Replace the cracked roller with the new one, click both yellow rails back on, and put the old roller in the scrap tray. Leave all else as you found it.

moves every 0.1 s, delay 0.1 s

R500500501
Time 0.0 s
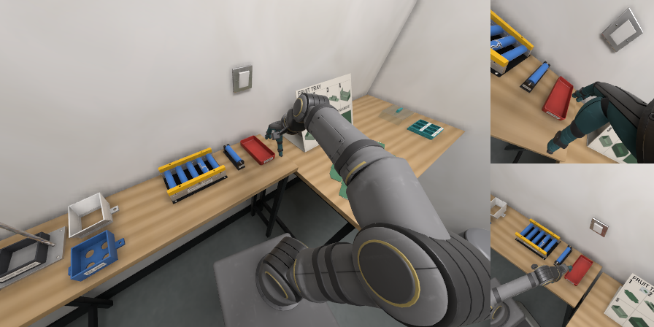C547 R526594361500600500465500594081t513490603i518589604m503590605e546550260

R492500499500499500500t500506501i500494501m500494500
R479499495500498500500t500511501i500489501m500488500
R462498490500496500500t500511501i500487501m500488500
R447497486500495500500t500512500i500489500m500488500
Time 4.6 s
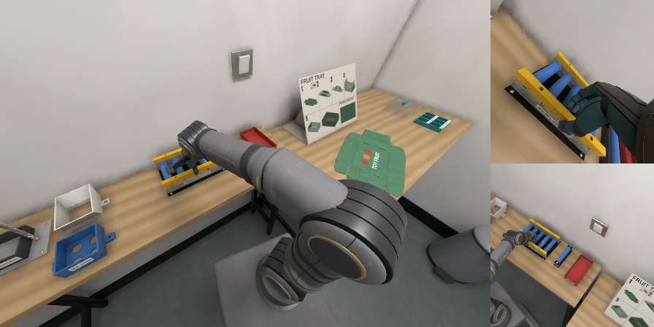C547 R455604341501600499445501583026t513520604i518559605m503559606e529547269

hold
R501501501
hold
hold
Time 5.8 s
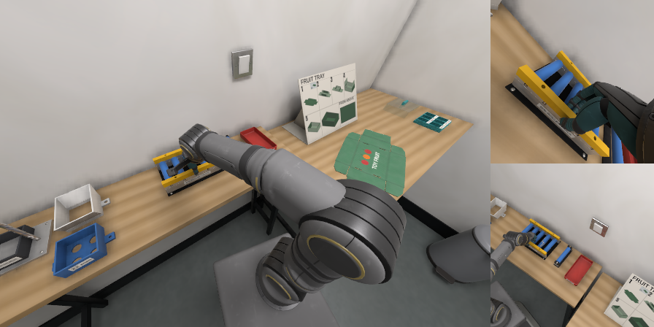C547 R455605342500600500445501583014t513525604i518552605m503552605e529547269

Rt500503500i500499500m500501500
Rt500500501i500499500m500499500
Rt501514496i499489496m500493498
Rt503527487i499480491m501488495
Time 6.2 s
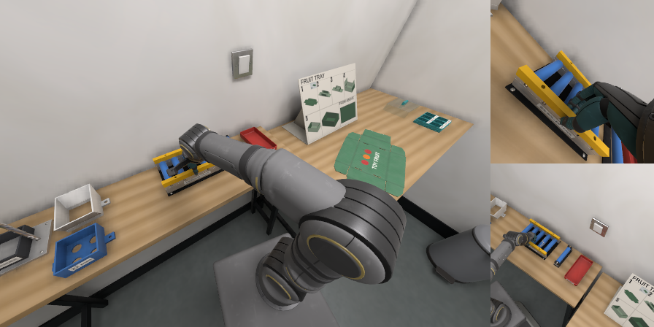C547 R455605342500600500445501583012t513527605i518551606m503552606e529547269

Rt505535480i498474487m501486493
Ri500475487
Rt505534480i501474487m500486493
hold
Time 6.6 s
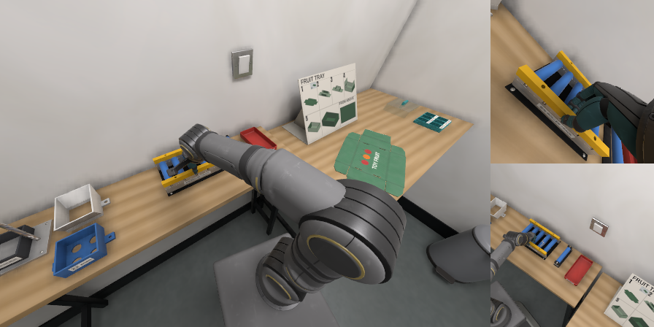C547 R455605342500600500445501583008t513529604i517549605m504550605e529547269

hold
hold
R500492500
R501484499
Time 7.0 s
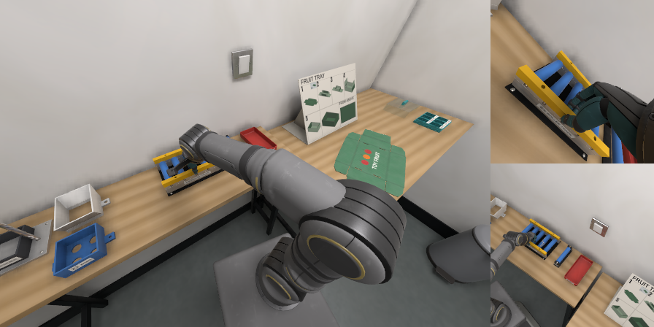C547 R455605342500600500445500583008t513529604i518549605m503550605e529547269

R502476490
R505474478
R507481460
R510491447
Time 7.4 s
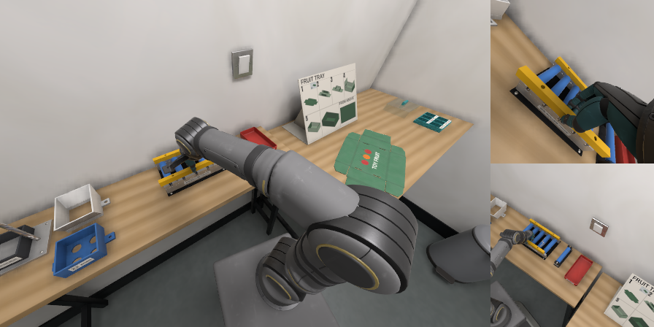C547 R456599338500600500445500583008t513529604i518549605m503550605e531547267

R510506442
R510522448500500500500
R507538464
R504547481
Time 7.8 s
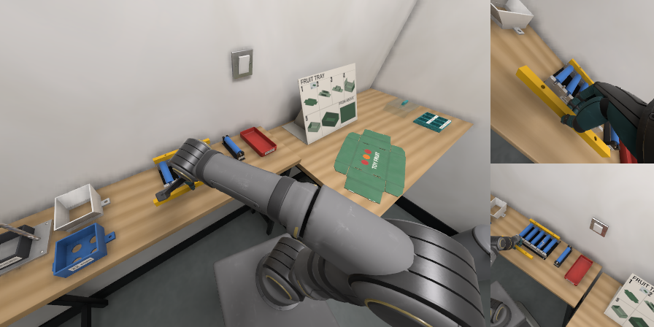C547 R459601320500600500445500583008t513529604i518549605m503550605e540549258

R502543494
R501533499
R501519500
hold
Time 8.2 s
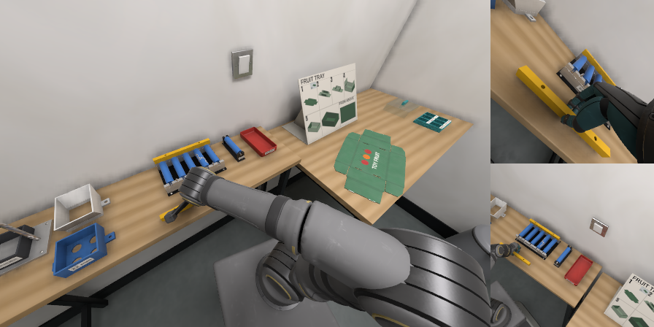C547 R459614317500600500445500584007t513529604i518549605m503550605e541550256

hold
R500501501
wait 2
Rt501519492i499486494m501493497
Rt500501500i500500501m500500501
